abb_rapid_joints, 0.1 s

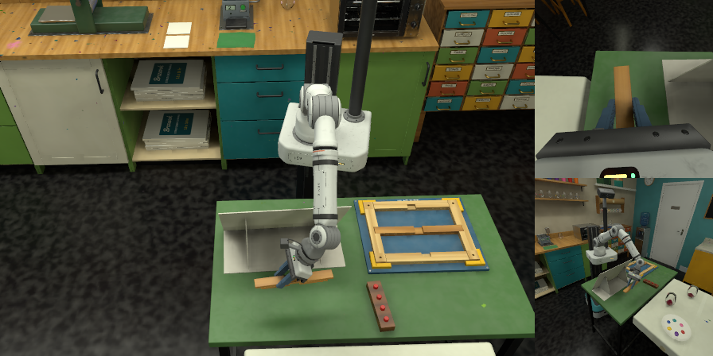R joints -10 54 75 -45 54 -71, 750 -8 141, 19 -54 -82, -94 -34 1, 29. Torso joints 610. Base. Camera 1653 146 1470, -70 -15 -70, -20 98 -1
MoveAbsJ [-9.9,54.5,75.2,-44.8,53.6,-71.5], vmax, fine, tool0;
g_MoveTo 29.3;
Set_torso [609.7];
Set_base [0.0,0.0,0.0];

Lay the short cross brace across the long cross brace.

MoveAbsJ [-10.0,54.6,75.0,-44.8,53.7,-71.5], vmax, fine, tool0;
g_MoveTo 14.4;
Set_base [-26.1,-5.2,4.5];
